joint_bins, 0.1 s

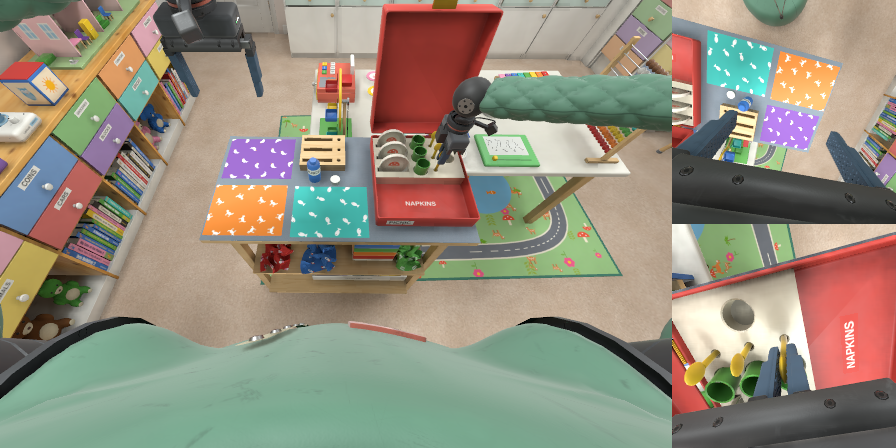R joints 89 58 -111 110 81 -69 -35, 699 -330 852, 0 0 -100, -100 1 0, 8. L joints 92 55 -77 130 -80 100 -105, 579 202 1163, 0 0 -100, 0 100 0, 110. Torso joints 711. Base. Head 0 60. Camera 129 -1 1453, 49 0 -87, 0 -100 0

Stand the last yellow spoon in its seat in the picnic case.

127 128 128 128 127 129 128 17 128 128 128 128 128 128 128 255 128 128 128 128 128 128
